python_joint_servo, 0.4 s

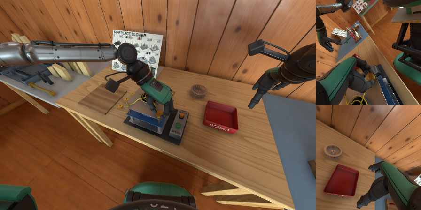R joints 80 81 -60 131 -121 96 -100, 441 -323 221, 0 0 -100, 82 -57 0, 96, tips 15 -12 123, 21 106 124, 4 106 125, -13 107 122, -28 104 102. L joints 113 43 -106 112 127 -55 -53, 384 21 167, 1 0 -100, 32 95 1, 18, tips 15 -31 124, 25 -63 125, 6 -64 125, -10 -41 60, -21 -39 54. Torso joints 239. Base. Head 4 41. Camera 139 6 489, 66 5 -75, 7 -100 -1
right.servo_j([1.397, 1.410, -1.052, 2.295, -2.105, 1.681, -1.752])
right.gripper.move(0.096)
right.move_thumb(0.015, -0.012, 0.123)
right.move_index(0.021, 0.106, 0.124)
right.move_middle(0.004, 0.106, 0.125)
right.move_ring(-0.013, 0.107, 0.122)
right.move_little(-0.028, 0.104, 0.102)
left.servo_j([1.970, 0.754, -1.852, 1.957, 2.214, -0.964, -0.929])
left.gripper.move(0.018)
left.move_thumb(0.015, -0.031, 0.124)
left.move_index(0.025, -0.063, 0.125)
left.move_middle(0.006, -0.064, 0.125)
left.move_ring(-0.010, -0.041, 0.060)
left.move_little(-0.021, -0.039, 0.054)
torso.move(0.239)
base.move(0.000, 0.000, 0.000)
head.move(0.070, 0.717)

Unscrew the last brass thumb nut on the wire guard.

right.servo_j([1.419, 1.410, -1.069, 2.294, -2.101, 1.682, -1.752])
left.servo_j([2.327, 0.783, -2.180, 2.233, 1.757, -0.562, 0.105])
left.gripper.move(0.003)
left.move_thumb(0.017, -0.045, 0.120)
left.move_index(0.023, -0.054, 0.122)
left.move_middle(0.006, -0.056, 0.122)
left.move_ring(-0.010, -0.042, 0.057)
left.move_little(-0.021, -0.040, 0.052)
torso.move(0.238)
